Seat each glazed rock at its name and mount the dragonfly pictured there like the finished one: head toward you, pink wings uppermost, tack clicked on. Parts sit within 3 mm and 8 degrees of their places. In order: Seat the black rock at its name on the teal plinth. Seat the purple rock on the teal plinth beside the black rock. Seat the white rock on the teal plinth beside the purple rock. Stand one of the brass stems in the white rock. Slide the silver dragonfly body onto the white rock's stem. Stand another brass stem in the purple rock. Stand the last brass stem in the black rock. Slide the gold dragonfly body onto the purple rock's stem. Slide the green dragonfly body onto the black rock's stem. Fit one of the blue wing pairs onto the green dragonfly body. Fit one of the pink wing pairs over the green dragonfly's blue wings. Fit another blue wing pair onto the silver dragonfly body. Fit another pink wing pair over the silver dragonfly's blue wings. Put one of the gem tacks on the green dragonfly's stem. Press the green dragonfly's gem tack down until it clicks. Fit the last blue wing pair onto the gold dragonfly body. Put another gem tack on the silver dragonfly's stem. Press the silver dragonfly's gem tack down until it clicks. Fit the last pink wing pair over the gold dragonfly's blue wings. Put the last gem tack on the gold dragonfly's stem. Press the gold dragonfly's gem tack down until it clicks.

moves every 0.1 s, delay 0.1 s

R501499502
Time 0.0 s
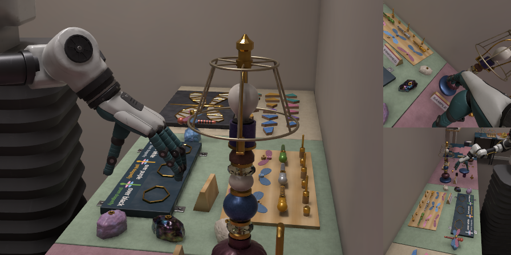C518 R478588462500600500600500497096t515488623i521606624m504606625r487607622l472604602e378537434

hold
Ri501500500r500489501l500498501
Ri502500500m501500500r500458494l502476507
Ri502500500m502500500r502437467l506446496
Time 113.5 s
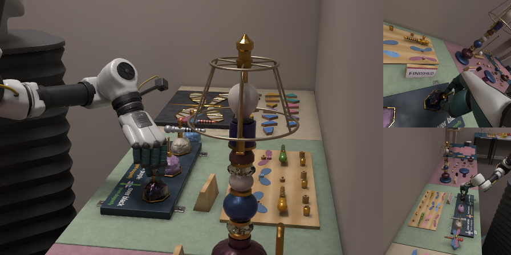C518 R477616524503600501558499418009t515530624i516564625m507545565r490541558l478541552e394563499

Rt500499500i499500500m499500505r500500503l501499505
Rm499501504r500500502
Rm500500502r500500502l500500503
Rm500500502r500500502l500499502
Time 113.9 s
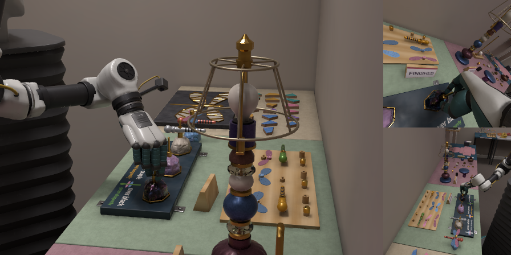C518 R477616524503600501558499418010t515530624i515565625m506545570r490541562l479540557e394563499

Rm500500502r500500502l500500502
R500495502t500495500i500505500r500500502
R501487502m500500502
R507482503500497499500r500499501
R517481505501493499500m500499501r500499501
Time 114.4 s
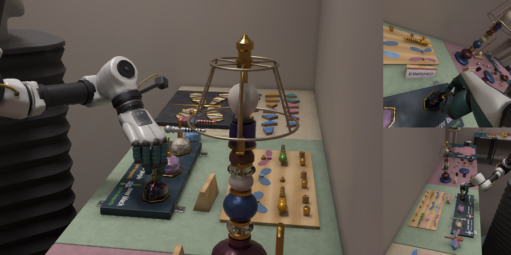C518 R477614524503600501558499418015t515526624i515568625m506545573r490541565l478539559e395562498

R529483505502488498500m500499501
R540487505503484498500
R548492503503482497500
R552495500503481497500
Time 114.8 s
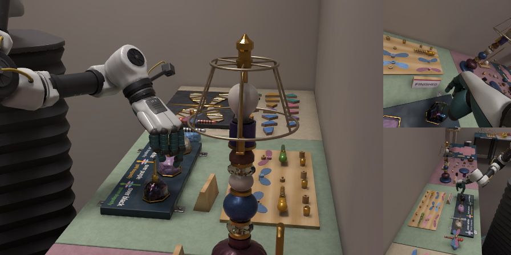C518 R490608526506600504572499431017t515525624i515569625m506544574r490540566l479539559e411551486

R554497497504481497500
R556499495504481498500
R556501492504482498500
R556502490504482498500
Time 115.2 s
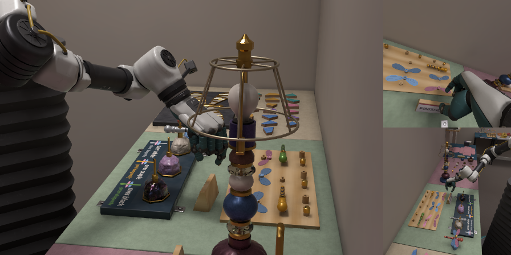C518 R512607524506599511588500452017t515525624i515569625m506544574r490540566l479539559e428538480

R555504487504483498500
R554507485503484498500
R549511485503486498500
R542516487503489499500
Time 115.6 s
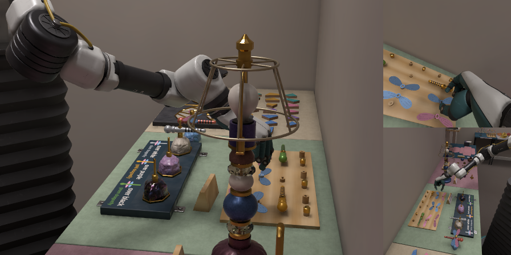C518 R535610518505598518596500474017t515525624i515569625m506544574r490540566l479539559e436543488

R529517491502492499500
R516517496501495499500
R506513499
R501506501
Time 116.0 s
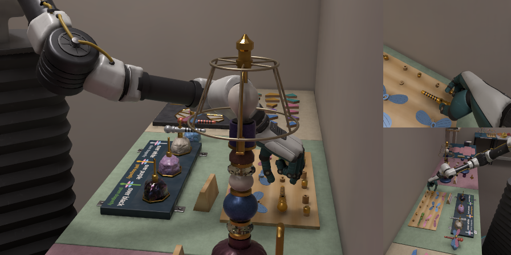C518 R545616515503598521599500483017t515525624i515569625m506544574r490540566l479539559e441549496

R499501501
hold
hold
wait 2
R498498500
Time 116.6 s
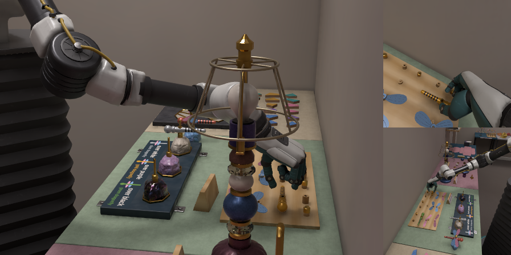C518 R546618515504598521599500484017t515525624i515569625m506544574r490540566l479539559e442551498

hold
hold
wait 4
R499503500
R499509500
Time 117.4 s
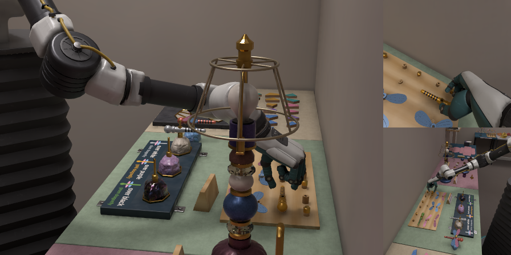C518 R546618514504598521599500484017t515525624i515569625m506544574r490540566l479539559e441551498

R498514501
R498515501
R499511501499500500500
R499508501
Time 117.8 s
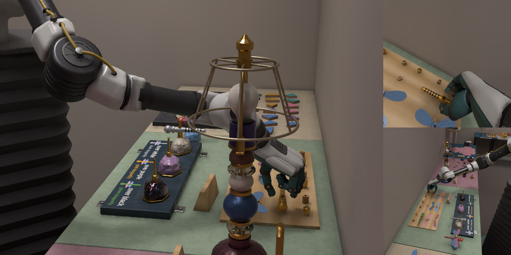C518 R546624514504598521599500484017t515525624i515569625m506544574r490540566l479539559e442554502

hold
hold
R499498501
Rt500504500i500495500
hold
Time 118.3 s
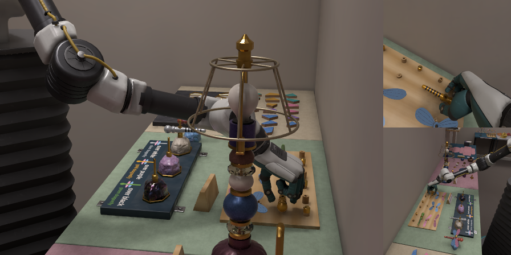C518 R546626514503598520599500484017t515525624i515569625m506544574r490540566l479539559e442555503

Ri500495500
Rt500503500i500495500
Rt500503500i500495500
Rt500503500i500495500
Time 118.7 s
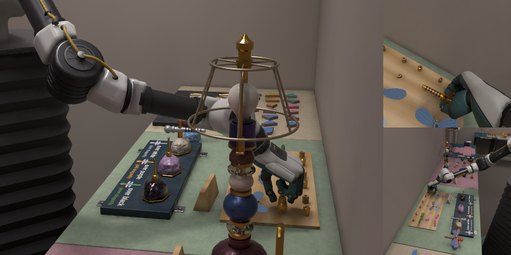C518 R546626514503598520599500484010t515529624i515564625m506544574r490540566l479539559e442555503

Rt500503500i501495500
Rt500503500i501495500
Rt500503500
Rt500503500i500500499
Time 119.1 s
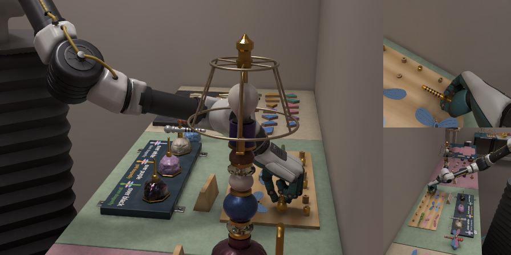C518 R546626514503598520599500484004t515532624i516559626m506544574r490540566l479539559e442555503

Rt500502499i500495498
Rt501507498i502490497m500500498r500500498l500500499
Rt501512496i502485495m500500497r500500497l501500497
Rt501513496i502485495m500500497
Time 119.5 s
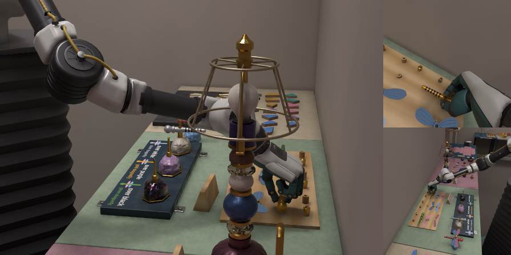C518 R546626514504598520599500484002t515533624i516557626m506544573r490540565l478539559e442555503

Rm500500497r500500497
Rm500500497r500500497l500500498
Rm500500497l500500498
Rm500500497r500500497l500500498
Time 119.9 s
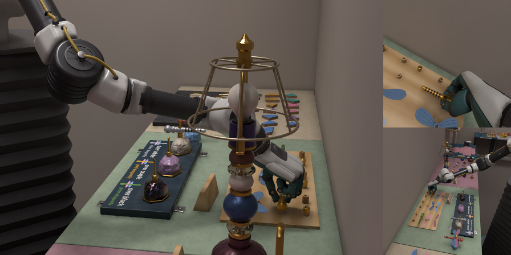C518 R546626514504598520599500484002t515534624i516557626m506544570r491540562l479540556e442555503

Rm500500497l500501498
Rm500500497r499501497l500501498
R499494501
R499490501m500500497l500501498
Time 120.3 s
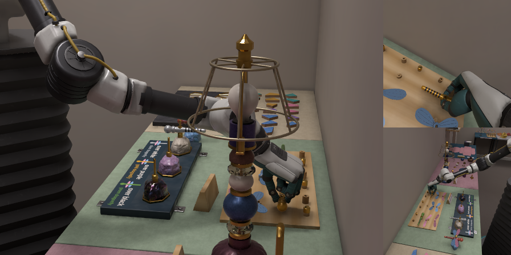C518 R546626514503598520599500484002t515534624i516557626m507544566r490540558l479541553e442555503

R499486500
R499485500t502513496m500501498r500501499
R499483500
R499484502
